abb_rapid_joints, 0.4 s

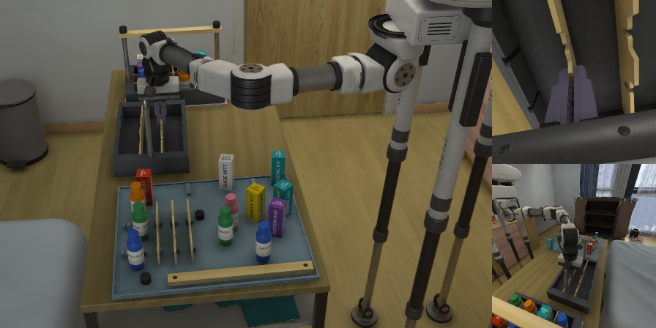R joints -19 92 94 78 -93 -87 31, 806 -203 61, 0 0 -100, 100 0 0, 3. Torso joints 634. Base. Camera 747 1297 959, -10 -81 -58, -99 12 0
MoveAbsJ [-19.4,91.9,93.8,78.4,-92.9,-86.7,31.4], vmax, fine, tool0;
g_MoveTo 3.0;
Set_torso [634.3];
Set_base [0.0,0.0,0.0];

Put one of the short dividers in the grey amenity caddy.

MoveAbsJ [-19.4,92.0,93.7,78.4,-93.0,-86.9,31.4], vmax, fine, tool0;
g_MoveTo 14.0;
Set_base [-0.2,0.1,0.0];
